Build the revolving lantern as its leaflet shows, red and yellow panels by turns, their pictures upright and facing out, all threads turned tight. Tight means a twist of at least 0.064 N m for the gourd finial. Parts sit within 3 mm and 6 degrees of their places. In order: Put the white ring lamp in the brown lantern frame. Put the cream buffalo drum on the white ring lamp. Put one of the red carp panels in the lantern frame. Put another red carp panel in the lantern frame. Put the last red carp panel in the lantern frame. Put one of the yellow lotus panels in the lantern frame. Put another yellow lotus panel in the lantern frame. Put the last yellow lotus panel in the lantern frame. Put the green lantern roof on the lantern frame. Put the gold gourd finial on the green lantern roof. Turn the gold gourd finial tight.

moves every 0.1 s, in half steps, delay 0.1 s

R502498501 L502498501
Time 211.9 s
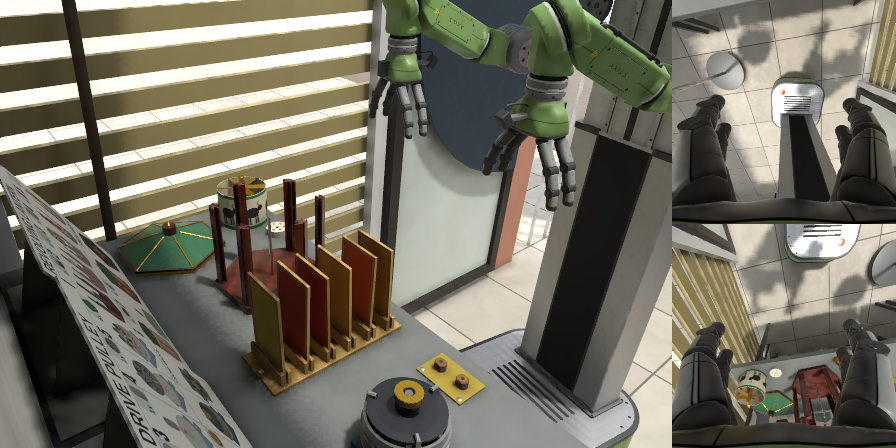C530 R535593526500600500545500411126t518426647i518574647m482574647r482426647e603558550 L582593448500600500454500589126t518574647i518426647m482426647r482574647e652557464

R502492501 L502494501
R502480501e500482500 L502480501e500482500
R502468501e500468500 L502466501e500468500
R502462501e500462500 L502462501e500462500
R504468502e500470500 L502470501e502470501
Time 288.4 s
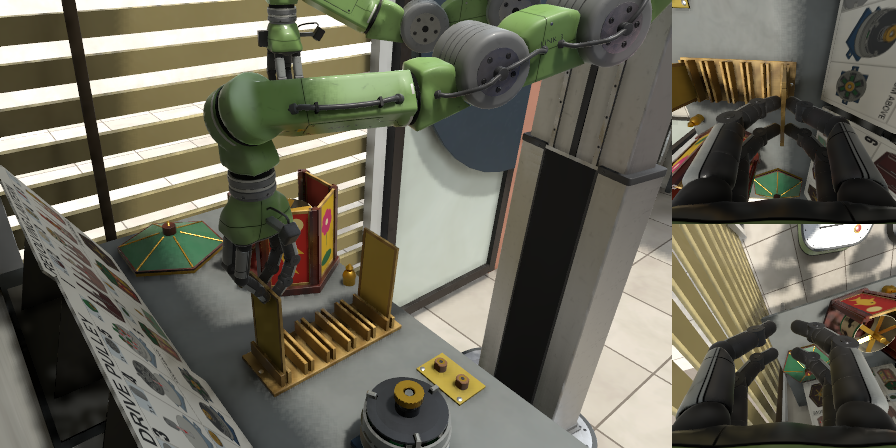C530 R474580533501600500535499406015t518484647i518516647m482516647r482485647e546543530 L476609398502600501421503439001t518508646i518491647m482490647r482507647e548537420

L503444499t500479488i500530481m500530481r500470480
L504424502500492500500i500529482m500529482r500470481
L505410509500482500500
L503398526500476500500m500529483r500471482
L504394546501470498500
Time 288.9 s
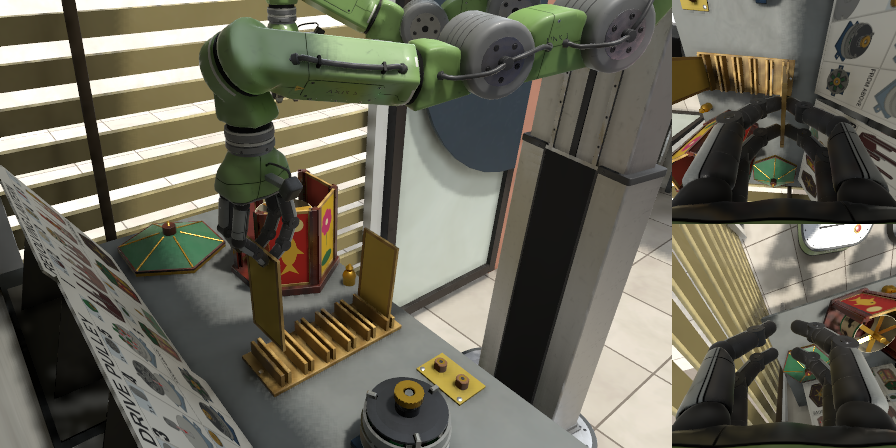C530 R474580533501600500535499406015t518484647i518516647m482516647r482485647e546543530 L476590399501600501426502432000t518507645i518492645m482491645r482506646e549532421

L503402571501466498500
L502416590501464498500
L502434606501464498500
L502448614500462500500
L502464619500462500500
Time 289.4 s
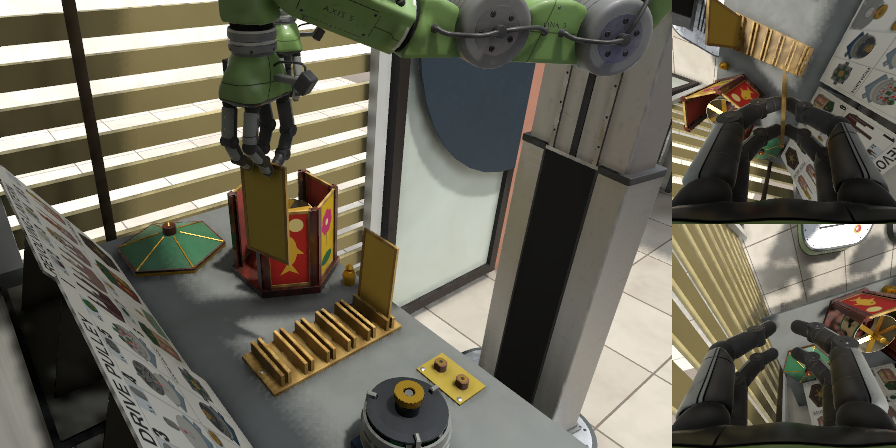C530 R474580533501600500535499406015t518484647i518516647m482516647r482485647e546543530 L475568421500600501451501413000t518507645i518492645m482491645r482506646e549526433

L501474621501462498500
L502482623501462498500
L502486623500462500500
L503490622500462500500
L503492622500464500500
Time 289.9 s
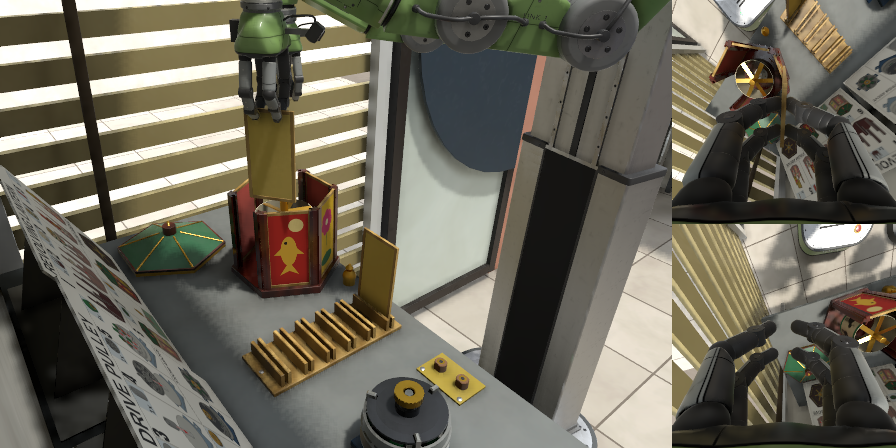C530 R474580533501600500535500406015t518484647i518516647m482516647r482485647e546543530 L474563454500600500486501401000t518507645i518492645m482491645r482506646e547525449

L504494620500468500500
L503498613502470501500
L503502595502476501500
L504504573502482501500
L505506549501488503500
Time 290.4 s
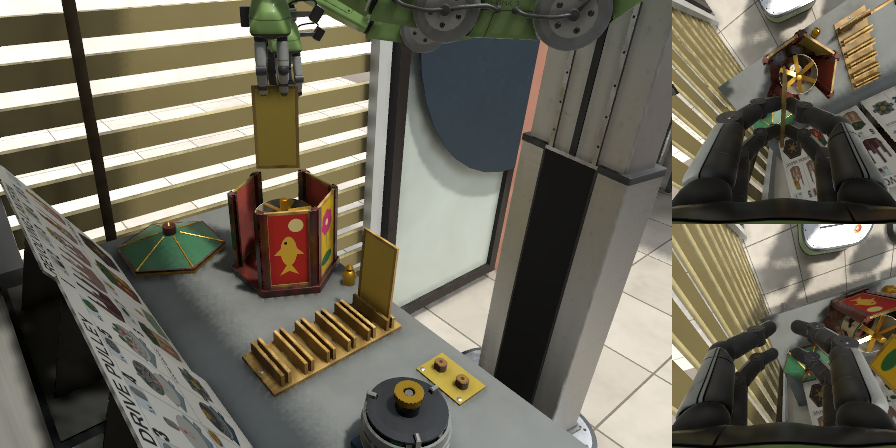C530 R474580534501600500535499406015t518484647i518516647m482516647r482485647e546543530 L474563485501600500514500401000t518507645i518492645m482491645r482506646e543525463

L503508530501494503500
L504508515502496501500
L505504504
L504502500
hold
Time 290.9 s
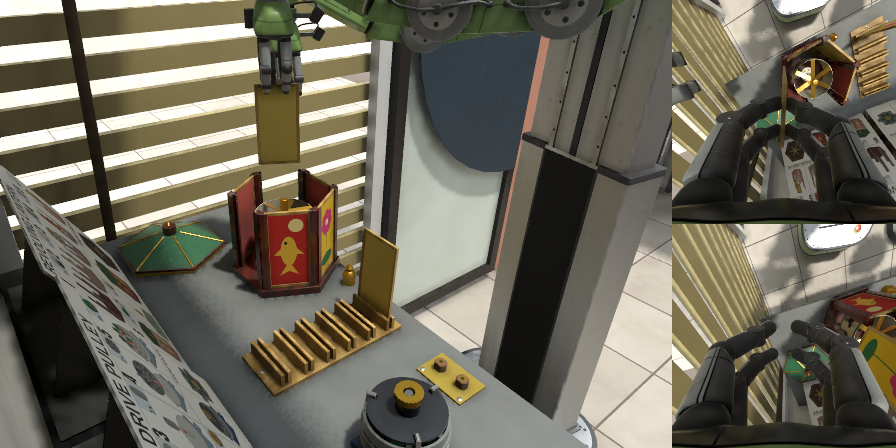C530 R474580533501600500535499406015t518484647i518516647m482516647r482485647e546543530 L473565490500600500518500402000t518507645i518492645m482491645r482506646e543526466

hold
hold
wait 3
L506498496
hold
hold
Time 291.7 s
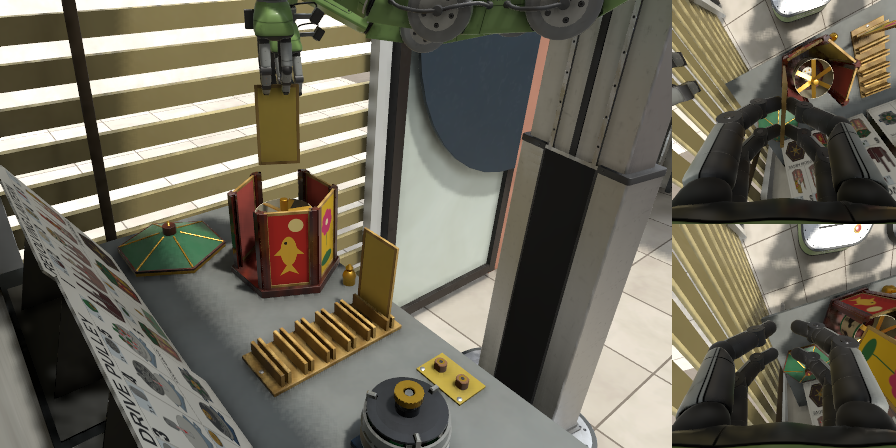C530 R474580533501600500535499406015t518484647i518516647m482516647r482485647e546543530 L474565490500600501518501402000t518507645i518492645m482491645r482506646e543526466

L504498497
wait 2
L504504497498498499500
L504508497
L503510499
L503510499500498500500
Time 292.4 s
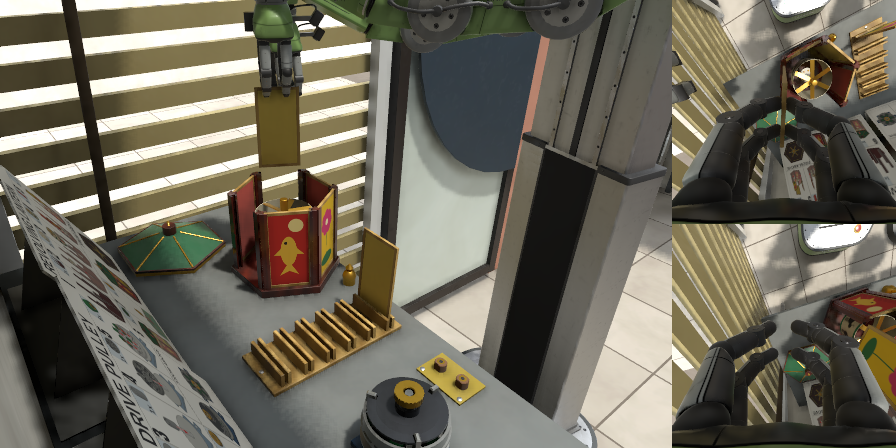C530 R474580533501600500535499406015t518484647i518516647m482516647r482485647e546543530 L473566490501600500519500402000t518507645i518492645m482491645r482506646e543527466

L503514499
L504516497
L505518498
L505522498499500502500
L504536500
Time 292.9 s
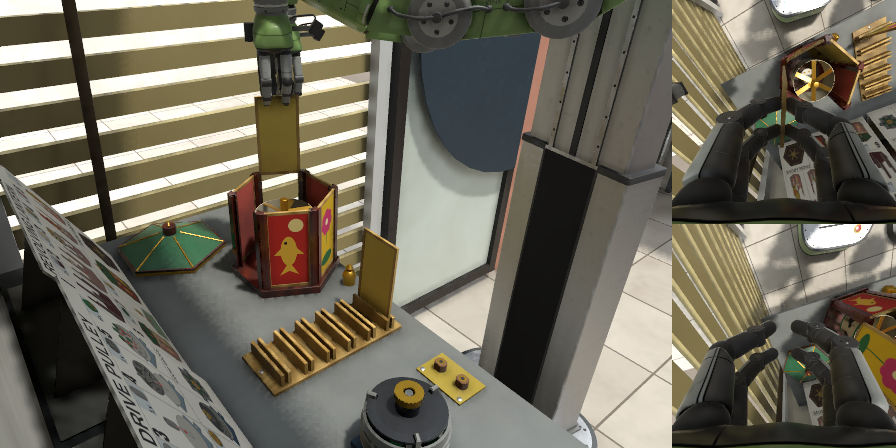C530 R474580533501600500535499406015t518484647i518516647m482516647r482485647e546543530 L473571490501600499520499402000t518507645i518492645m482491645r482506646e544530466

L505554498
L504570497
L504580497
L504586497
L503584499
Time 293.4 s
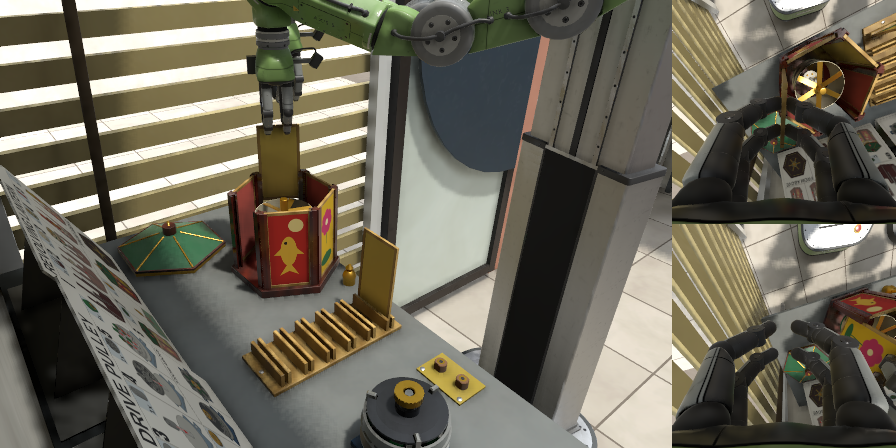C530 R474580533501600500535499406015t518484647i518516647m482516647r482485647e546543530 L473589489501600499520499402000t518507645i518492645m482491645r482506646e546537465

L504576500
L505564498
L504546497
L504532497
L503518499
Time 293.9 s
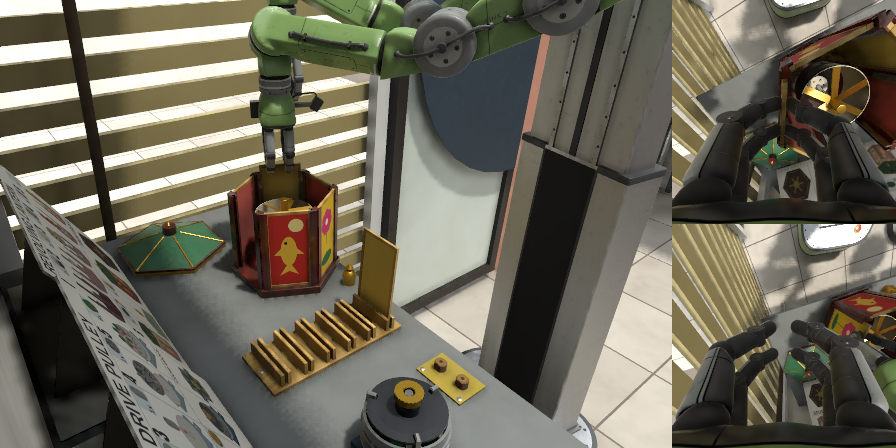C530 R474580533501600500535499406015t518484647i518516647m482516647r482485647e546543530 L473606490501600499520499402000t518507645i518492645m482491645r482506646e546539465

L504512497
hold
hold
hold
Lt500490495i500516492m500516492r500485492
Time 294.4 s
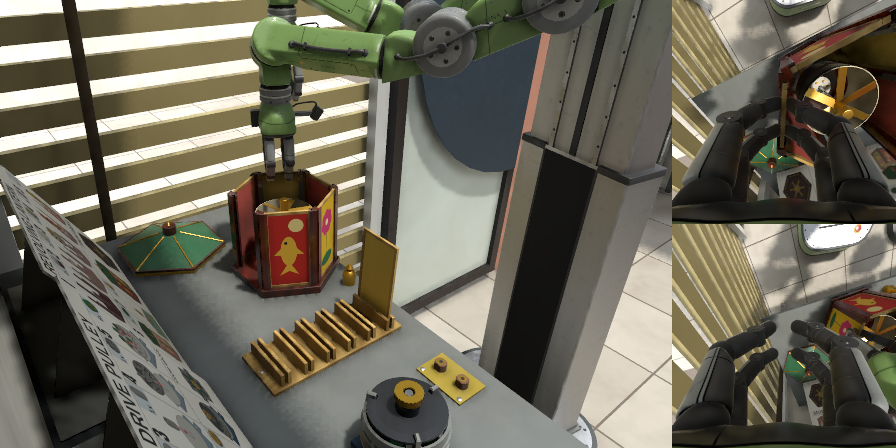C530 R474580533501600500535499406015t518484647i518516647m482516647r482485647e546543530 L473609490500600499520499402002t518508646i518491646m482490646r482507647e546539465

Lt500501500i500501500m500501500r500499500
Li500499500m500499500r500501500
Lt500501500i500499500m500499500r500501500
L503488499t500501499i500499499m500499499r500501499
L505474498t500502500i500498500m500498500r500502500
L511462487500496500500t500505500i500495500m500496500r500507500
R505498498 L520458472500490500500t500505501m500495501
R508500488500496500500 L534462450500480500500
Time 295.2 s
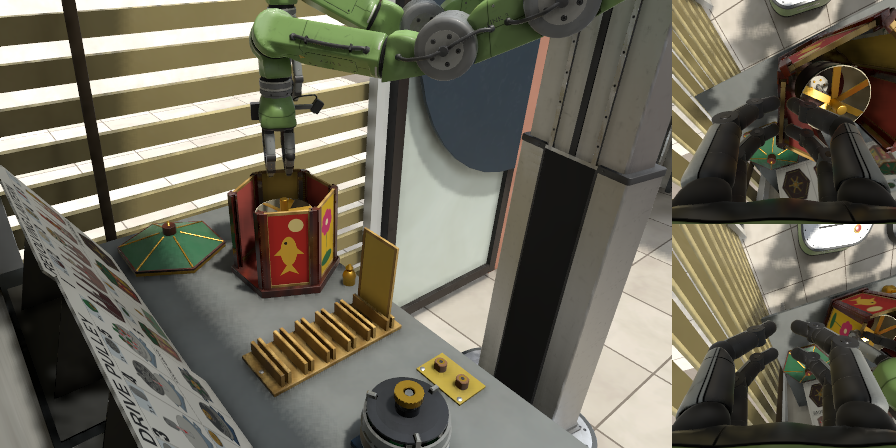C530 R474580533501600500535499406015t518484647i518516647m482516647r482485647e547543530 L474603488500600499522499402010t518512646i518486646m482485646r482512646e549543463

R514502476500492500500 L547468427501472498500m500499500
R521506457502484501500 L557472406499464497500t500501500m500501500
R529510436502474501500 L565472394499458497500
R538514414499462502500 L567476390499454497500
R543518399497452501500 L567478390499450497500
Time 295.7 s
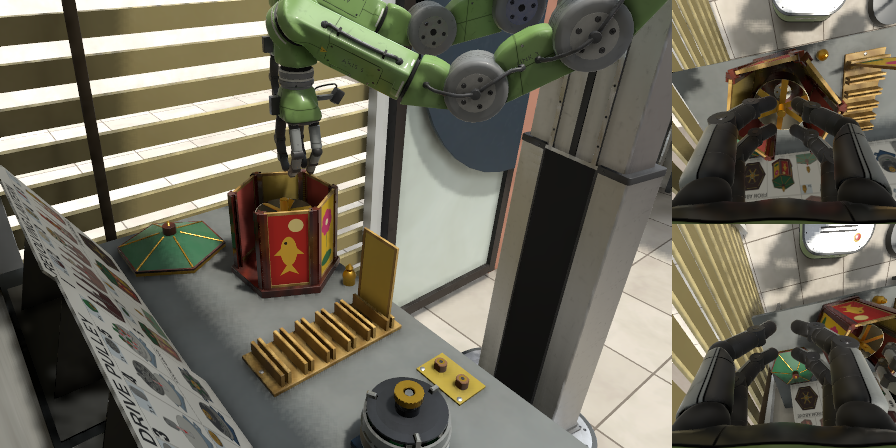C530 R478582522500600501549500413015t518484647i518516647m482516647r482485647e552545527 L488595466500600500550500414015t518515646i518484646m482484647r482515646e562557450

R547520391498446499500 L567480390499448497500
R548520388498442499500 L567480390499448497500
R548520388498438499500 L567480390499446497500
R550522389498436499500 L567482390499444497500
R548522388498434499500 L567482390499446497500
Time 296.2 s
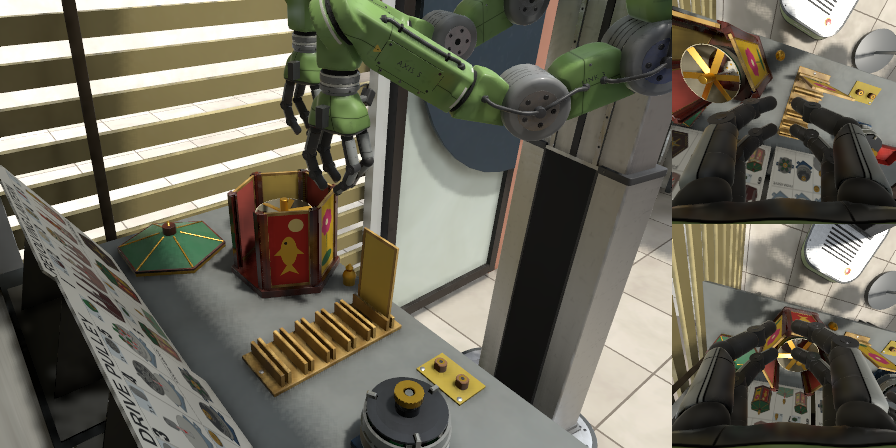C530 R492589490500600501590500456015t518484647i518516647m482516647r482485647e558549523 L508589434499600501587501452015t518515646i518484646m482485647r482515646e580555439

R547522387498434499500 L566482388499446497500
R547520385498434499500 L566482388497446496500
R548520388498434499500 L567482390497446496500
R548520388498436499500 L567482390498448499500
R547520387496440498500 L567482390498450499500
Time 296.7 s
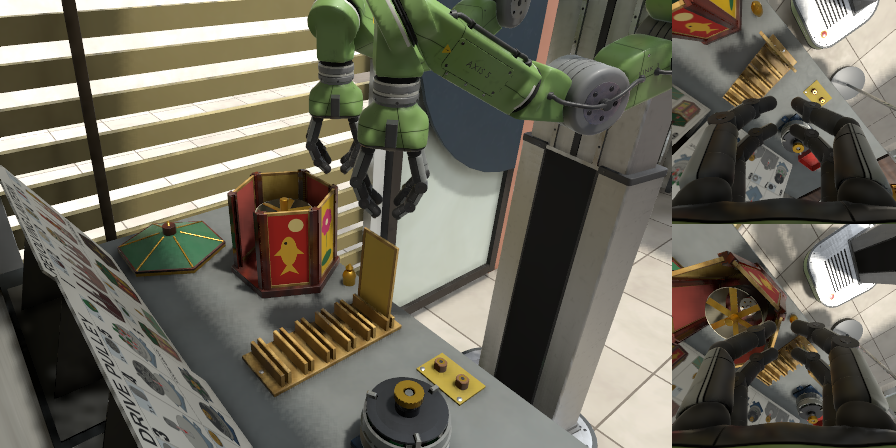C530 R504594463501600502600499510015t518484647i518516647m482516647r482485647e556550513 L523584408500600501600500494015t518515646i518484646m482485647r482515646e592549432

R545520391496444498500e488496447 L566482392499454497500
R544518397497448501500 L564482398499458497500
R537516411497460501500 L556484414498466499500
R530512430496470498500 L545488431498474499500
R521506452496480498500 L533490451498482499500
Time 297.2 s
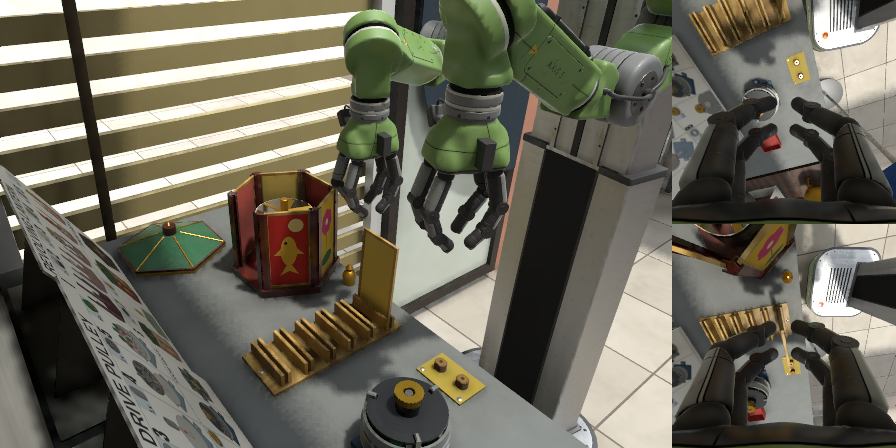C530 R516600434501600502584498555015t518484647i518516647m482516647r482485647e553549499 L541580380499600501595500533015t518515646i518484646m482485647r482515646e596545426

R512504470497486501500 L521492470498488499500
R506502483497492501500 L512496484
R504500493 L508496493498496499500
hold
R502498501
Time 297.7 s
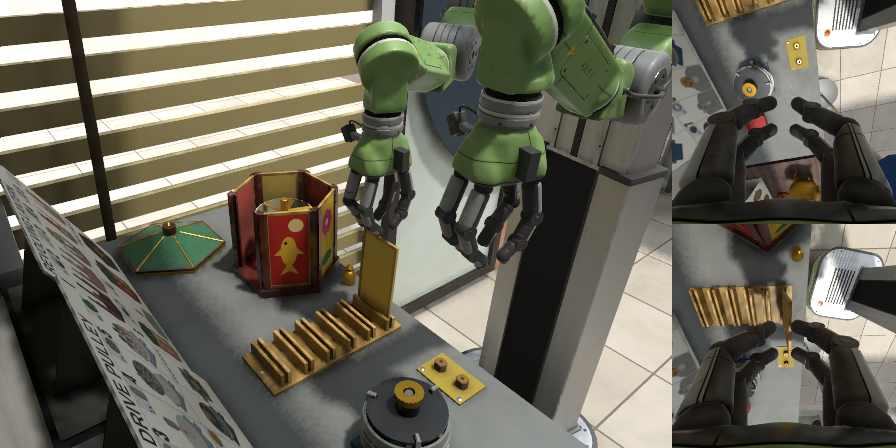C530 R518601429501600501580498560015t518484647i518516647m482516647r482485647e553549496 L544579375500600500592500539015t518515646i518484646m482485647r482515646e597544424

hold
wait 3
R500500504
R499500506 L499500506
hold
L499498506
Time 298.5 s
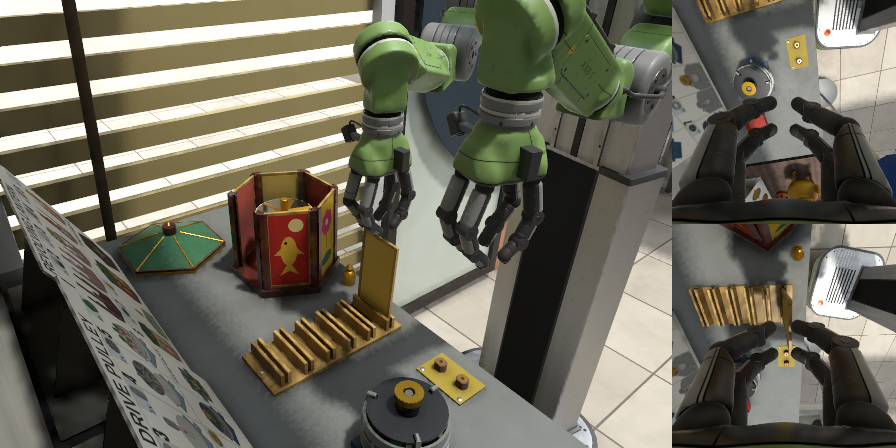C530 R518601429501600501580498560015t518484647i518516647m482516647r482485647e553549496 L544579375500600500592500539015t518515646i518484646m482485647r482515646e597544424

hold
L501498503
R501500503e498512499
R502504505497498501500
R505512507496498503500
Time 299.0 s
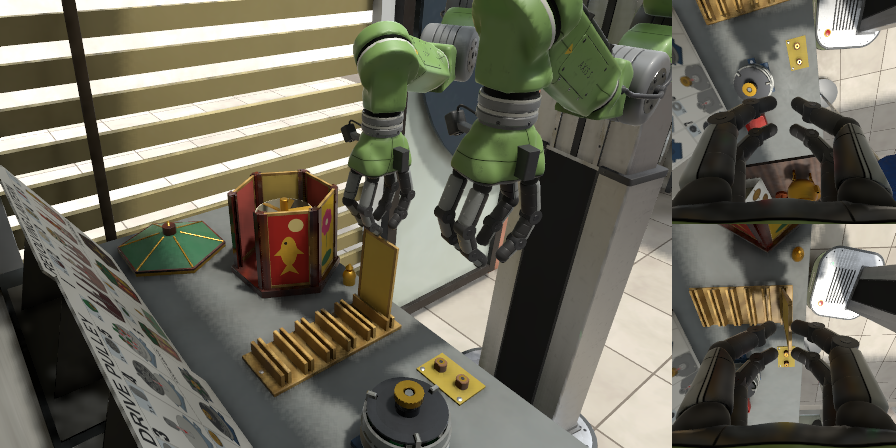C530 R518602430501600501579499561015t518484647i518516647m482516647r482485647e553551497 L543579375500600500592500539015t518515646i518484646m482485647r482515646e597544424

R508522511495500506500
R512532512492500507500
R510532512495500506500
R505526504
R501520503
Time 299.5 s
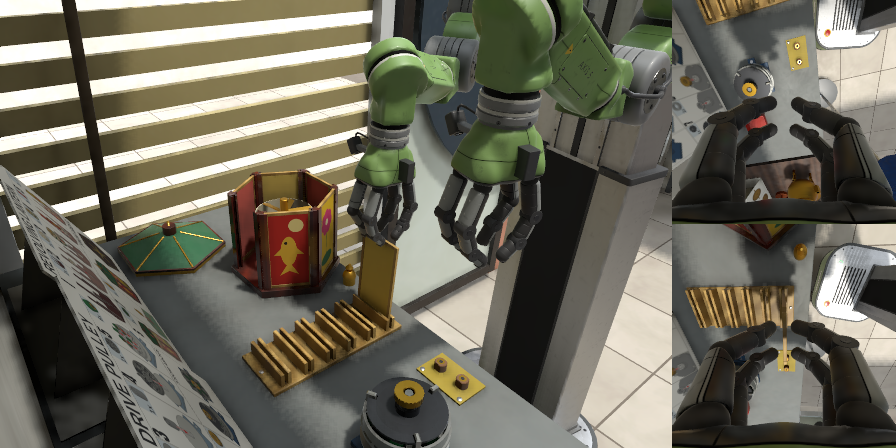C530 R520608431496600497579505561015t518484647i518516647m482516647r482485647e557557502 L544579376500600500592500539015t518515646i518484646m482485647r482515646e597544424

R500512500
hold
R501500503
hold
hold
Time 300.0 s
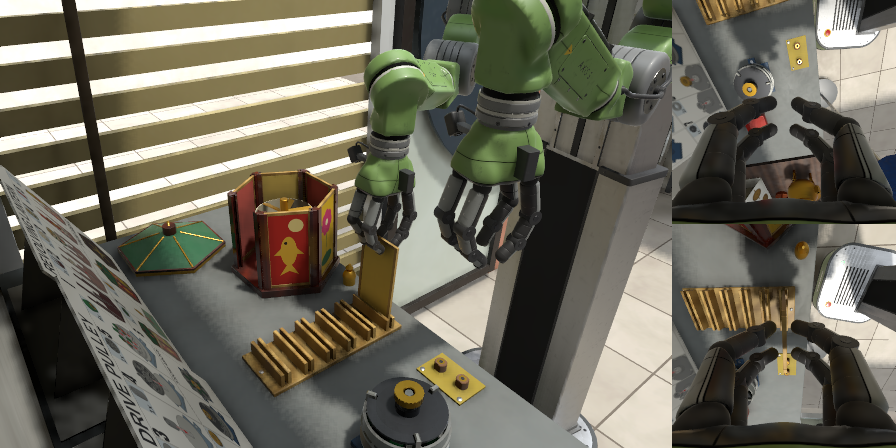C530 R520611431496600497579505561015t518484647i518516647m482516647r482485647e557557502 L543579375500600500592500539015t518515646i518484646m482485647r482515646e597544424

Rt500503500i500498500m500498500r500503500
Rt500506500i500495500m500495500r500506500
Ri500495500m500495500r500506500
Rt500506500i500495500m500495500r500506500
Rt500506500i500495500m500495500r500506500
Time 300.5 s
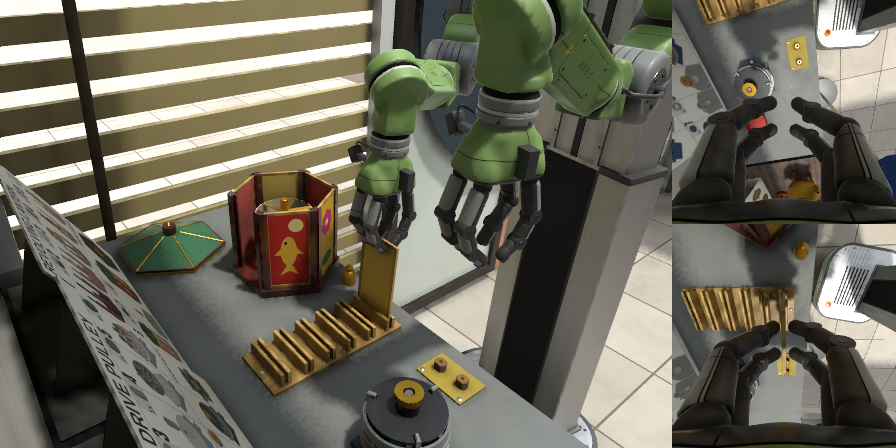C530 R520611431496600497579505561005t518490647i518511647m482512647r482490647e557557502 L543579375500600500592500539015t518515646i518484646m482485647r482515646e597544424

R501496503i500495500m500495500
R503488504t500505498i500494498m500494498r500507497
R503478504t500513493i500482491m500482491r500519490
R503460504t500521487i500471482m500472482r500530481
R503442504500504500500t500522486i500468479m500468480r500532479
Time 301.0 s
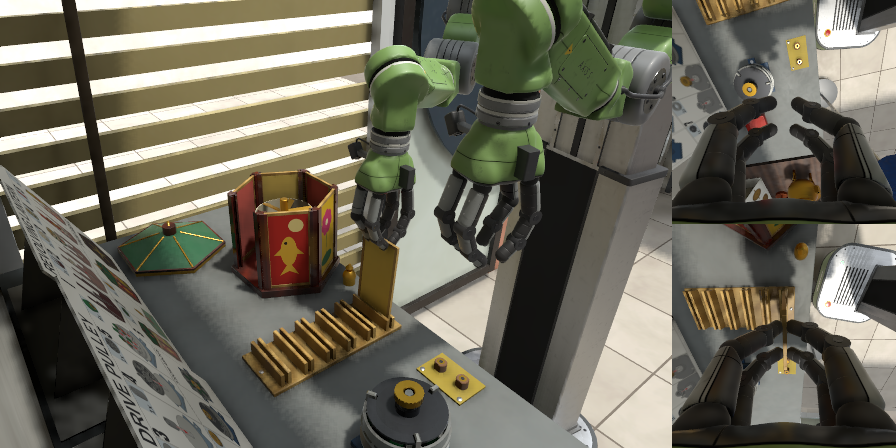C530 R520608431496600497579505561000t518494647i518509647m482509647r482493647e557556502 L543579375500600500592500539015t518515646i518484646m482485647r482515646e597544424

R502434505500524500500m500469481
R500430504501546498500m500470481
R496428505501560498500i500469481
R488426505501568498500t501521488
R482428509501572498500
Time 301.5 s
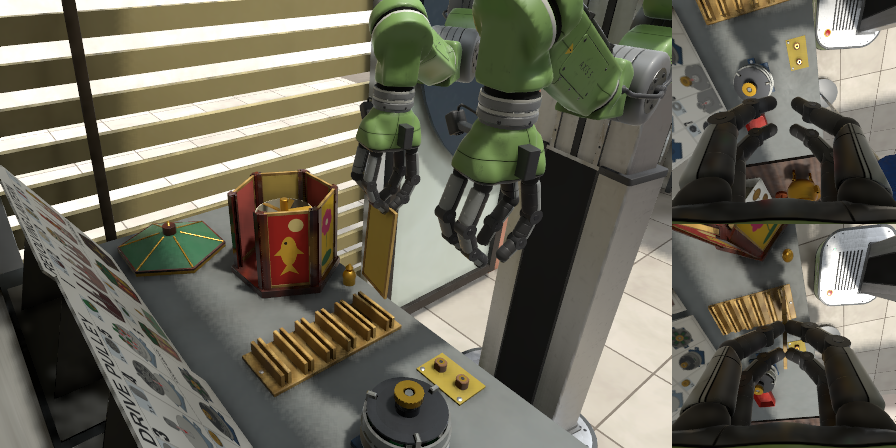C530 R519589432496600497595505529000t518494646i518508646m482508646r482494647e555548499 L543579375500600500592500539015t518515646i518484646m482485647r482515646e597544424

R476432513501572498500
R471438515501572498500
R467446517501570498500
R462454519501570498500
R456460521499570497500
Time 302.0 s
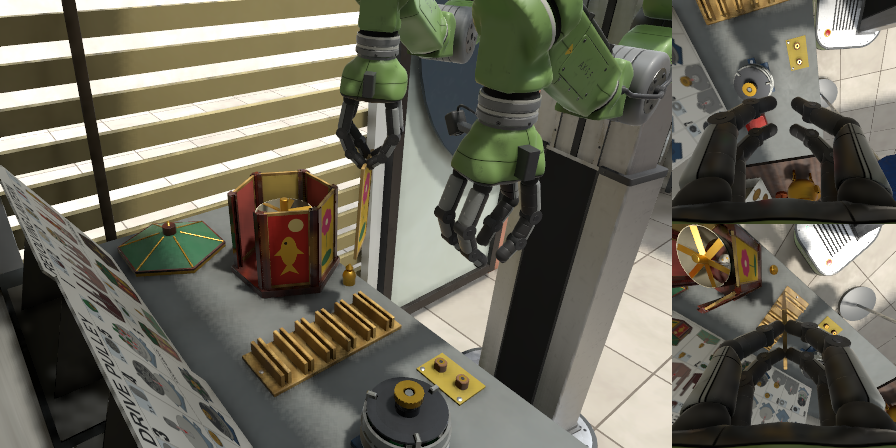C530 R510572435497600501590503457000t518494646i518508646m482508646r482494647e550538496 L543579375500600500592500539015t518515646i518484646m482485647r482515646e597544424

R453464524499570497500
R450470525501570498500
R447476525500570500500
R447482525499570502500
R447486527500570500500
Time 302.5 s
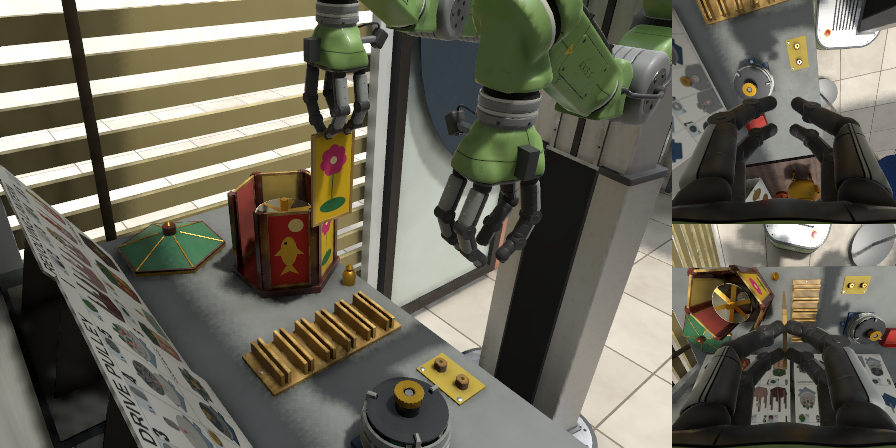C530 R496565441499600501545502411000t518494646i518508646m482508646r482494647e543530496 L543579375500600500592500539015t518515646i518484646m482485647r482515646e597544424

R447488527498570499500
R443490525497570501500
R442492527499570502500
R441492529499570502500
R439494530499570502500
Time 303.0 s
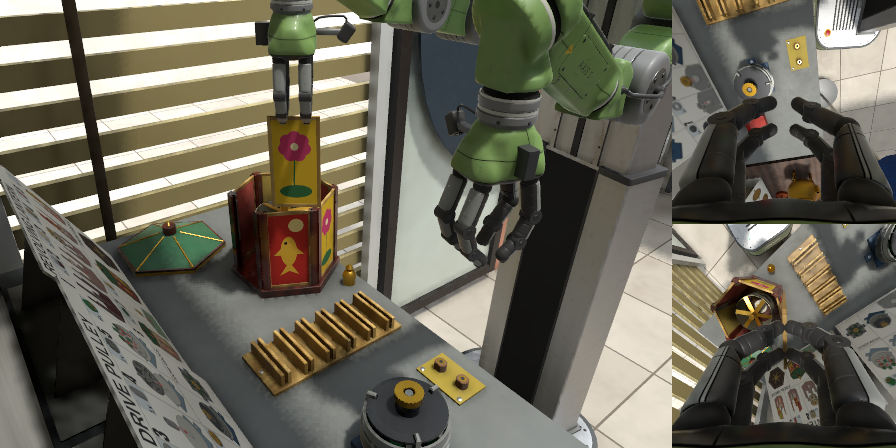C530 R482563447500600501487501401000t518494646i518508646m482508646r482494647e534527496 L543579375500600500592500539015t518515646i518484646m482485647r482515646e597544424

R437496529499568502500
R439498530497564501500
R445500526497556501500
R455504523499544502500
R470508516499530502500
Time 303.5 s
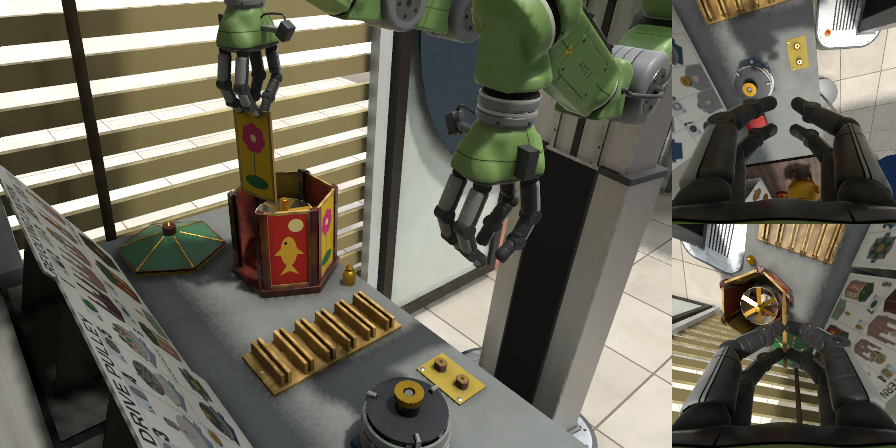C530 R465563454501600500434501425000t518494646i518508646m482508646r482494647e523528496 L543579375500600500592500539015t518515646i518484646m482485647r482515646e597544424

R481510511499520502500
R492508507499512502500
R498506504499506502500
hold
hold
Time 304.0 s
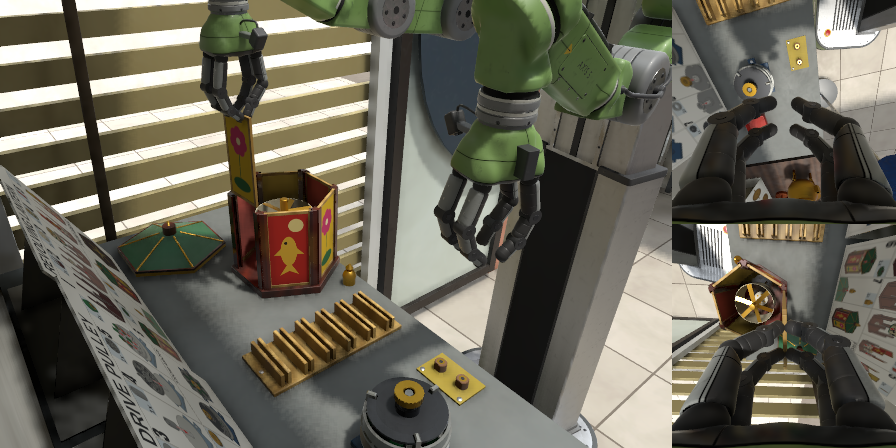C530 R461565455500600499424500435000t518494646i518508646m482508646r482494647e521531496 L543579375500600500592500539015t518515646i518484646m482485647r482515646e597544424

hold
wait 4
R505498503
hold
hold
hold
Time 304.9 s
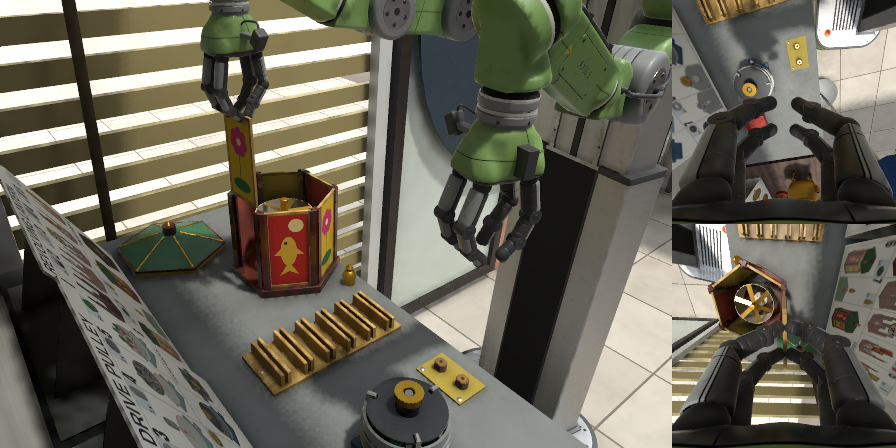C530 R461565455500600499424500435000t518494646i518508646m482508646r482494647e521531496 L543579375500600500592500539015t518515646i518484646m482485647r482515646e597544424

R501502503502502501500
R501508503t499520489i501469480m501470481r501530481
R503514504e500506500
R503516504e502508501
R504516502e500510500
R504520502e502510501
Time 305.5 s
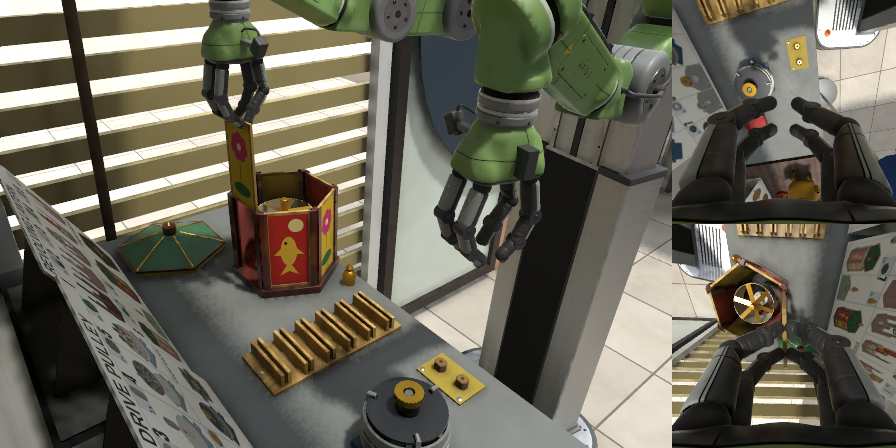C530 R461569455500600500424500435000t518494646i518508646m482508646r482494647e522533496 L543579375500600500592500539015t518515646i518484646m482485647r482515646e597544424

R501530503e504514502
R501544503e507520504
R501564503e509532504
R502578501
R504588502
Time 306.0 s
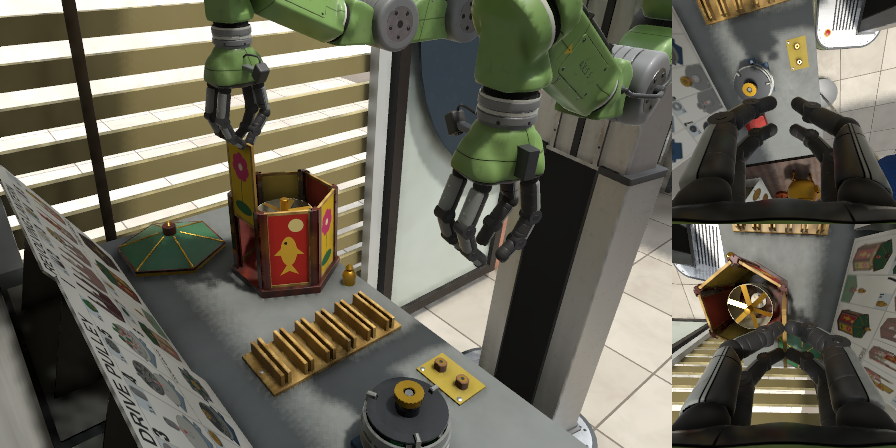C530 R461581455500600501424500435000t518494646i518508646m482508646r482494647e523540497 L543579376500600500592500539015t518515646i518484646m482485647r482515646e597544424

R503588504
R503584504
R501574503
R501554503
R503536504
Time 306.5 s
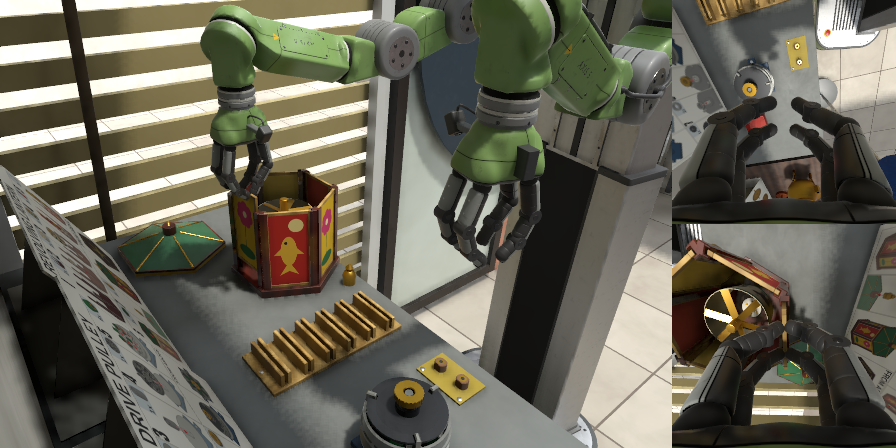C530 R461604455500600501424501435000t518494646i518508646m482508646r482494647e525550498 L543579375500600500592500539015t518515646i518484646m482485647r482515646e597544424

R501522503
R501514503
R503508504
hold
hold
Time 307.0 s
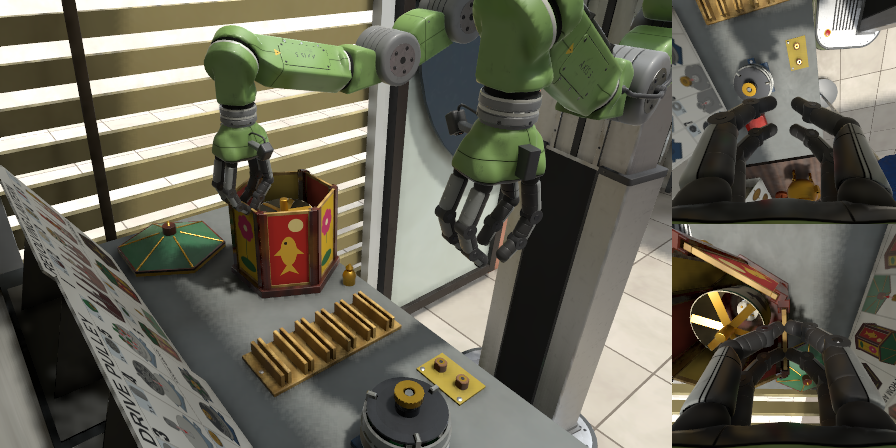C530 R461607455499600500424500435000t518494646i518508646m482508646r482494646e525552499 L544579376500600500592500539015t518515646i518484646m482485647r482515646e597544424

hold
R499500502500500500500
hold
hold
hold
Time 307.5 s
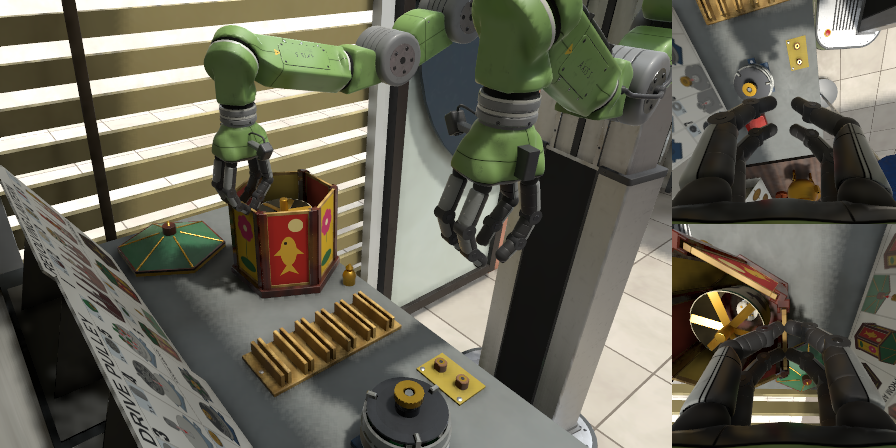C530 R461607455499600500424500436000t518494646i518508646m482508646r482494646e525552499 L543579375500600500592500539015t518515646i518484646m482485647r482515646e597544424

R501498503
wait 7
R503504504t501517491i500474485m500475486r500525486
R503508504t500507497i500489495m500490495r500510495
Rt500499500i500501500m500501500r500499500
R505506504
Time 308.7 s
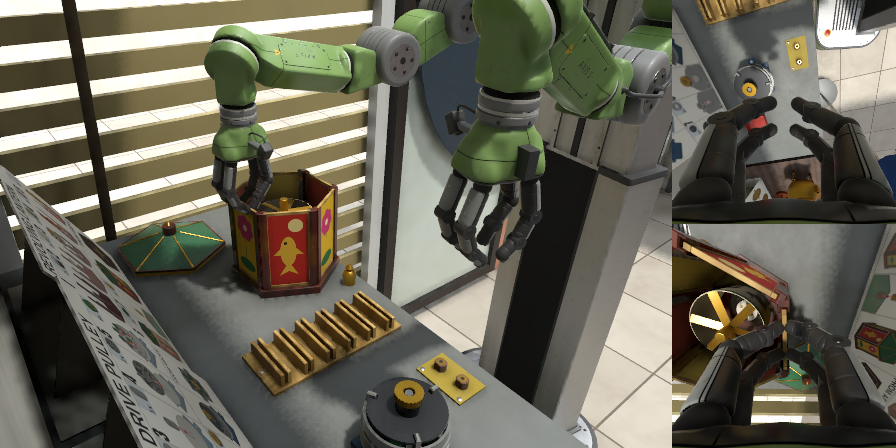C530 R461607455499600500424499435000t518493646i518509646m482509646r482493647e525552499 L544579376500600500592500539015t518515646i518484646m482485647r482515646e597544424

R503496504t500498500i500501500m500501500r500499500
R501478503t500498500i500501500m500501500r500498500
R497458505500502500500t500495500i500504500m500504500r500494500
R493448510501504498500t500490500i500510500m500510500r500488500
R484462519501504498500t500485500i500515500m500515500r500485500
